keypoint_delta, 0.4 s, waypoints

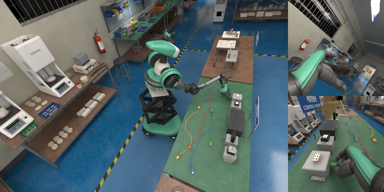R 666 1128 1031, 47 79 -38, -63 0 -78, 0, tips 13 37 122, 16 60 124, 7 45 63, -10 43 56, -22 42 51. L 205 705 1837, 49 7 87, 79 38 -48, 96, tips 15 12 123, 21 -106 124, 4 -106 125, -13 -107 122, -28 -104 102. Base. Camera 1170, -12 68 72, 98 18 0

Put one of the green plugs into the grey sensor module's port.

R514502495498499495504499502t507533483i508461477m500500500r500499500l501499501 L501500500 B500500500
